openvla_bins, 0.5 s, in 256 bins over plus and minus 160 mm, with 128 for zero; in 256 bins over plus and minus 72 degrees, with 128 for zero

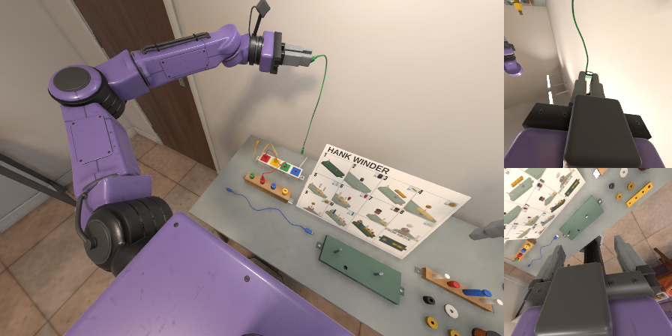R 455 160 288, 0 57 82, 48 72 -50, 94. L 146 -297 452, 99 11 4, 9 -93 35, 11. Base. Camera 712, 0 -57 -82

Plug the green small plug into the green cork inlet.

128 128 128 128 128 128 255 128 128 128 128 128 128 0 128 128 128
